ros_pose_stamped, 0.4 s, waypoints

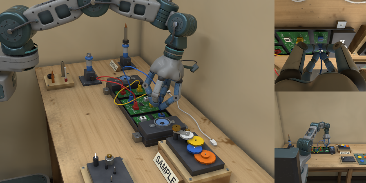R 611 -287 862, -26 -1 -97, -66 -73 19, 13, tips 0 -21 157, 21 0 157, 0 12 154, -13 0 154. Base. Camera 236 -1133 1359, 30 84 -45, 94 -33 3
pose: {position: {x: 0.6114, y: -0.2871, z: 0.8623}, orientation: {x: 0.922, y: -0.364, z: -0.121, w: 0.053}}
gripper: {position: 0.0134}
thumb: {thumb_x: 0.0000, thumb_y: -0.0206, thumb_z: 0.1571}
index: {index_x: 0.0208, index_y: 0.0000, index_z: 0.1572}
middle: {middle_x: 0.0000, middle_y: 0.0119, middle_z: 0.1536}
ring: {ring_x: -0.0133, ring_y: 0.0000, ring_z: 0.1541}
base: {forward: 0.0000, left: 0.0000, turn_left: 0.000}

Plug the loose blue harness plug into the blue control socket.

pose: {position: {x: 0.6153, y: -0.2888, z: 0.8537}, orientation: {x: 0.921, y: -0.365, z: -0.122, w: 0.052}}
gripper: {position: 0.0001}
thumb: {thumb_x: 0.0000, thumb_y: -0.0159, thumb_z: 0.1550}
index: {index_x: 0.0120, index_y: 0.0000, index_z: 0.1533}
middle: {middle_x: 0.0000, middle_y: 0.0113, middle_z: 0.1531}
ring: {ring_x: -0.0127, ring_y: 0.0000, ring_z: 0.1536}
